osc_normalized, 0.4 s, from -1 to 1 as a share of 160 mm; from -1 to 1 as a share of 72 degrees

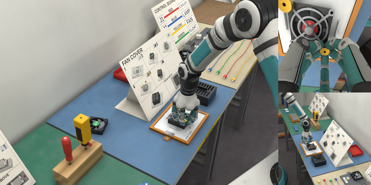R 577 -91 59, 0 0 -100, -92 38 0, 15, tips 0 -16 146, 15 -5 145, 9 13 146, -9 13 145, -14 -4 146. Base. Camera -108 618 922, 66 -46 -59, -58 -82 -1

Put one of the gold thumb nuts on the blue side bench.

[0.000, -0.002, 0.023, -0.001, -0.001, -0.025, 0.99, 0.000, 0.000, 0.000, 0.000, 0.000, 0.000, 0.000, 0.000, 0.000, 0.000, 0.000, 0.000, 0.000, 0.000, 0.000, 0.000, 0.000, 0.000]
